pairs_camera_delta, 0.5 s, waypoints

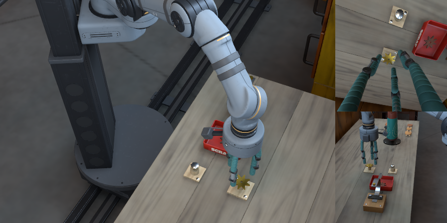R 195 164 1333, 5 63 78, -52 -64 56, 58. Base. Camera 1212, -6 -64 -76

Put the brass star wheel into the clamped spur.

position x=+7 y=+21 z=-3 rotation rx=-0.7 ry=+0.8 rz=-0.4 | base forward=+0 left=+0 turn_left=+0.0
